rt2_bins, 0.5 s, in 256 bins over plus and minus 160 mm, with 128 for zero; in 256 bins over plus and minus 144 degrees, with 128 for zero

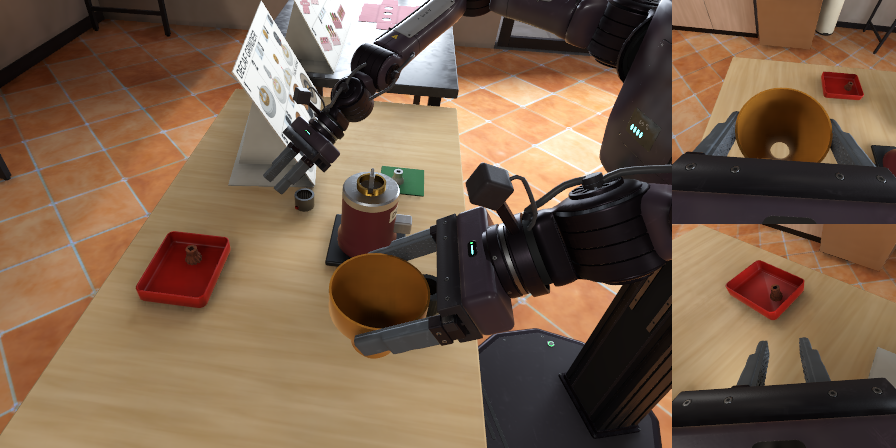R 687 -216 105, 73 33 -59, 41 -91 1, 35. L 604 229 284, 79 -25 -56, -29 -96 0, 94. Base. Camera 693 513 641, -12 -74 -67, -99 15 2

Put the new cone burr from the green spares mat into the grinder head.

0 33 77 131 128 128 135 175 128 128 128 128 128 128 50 128 128 128
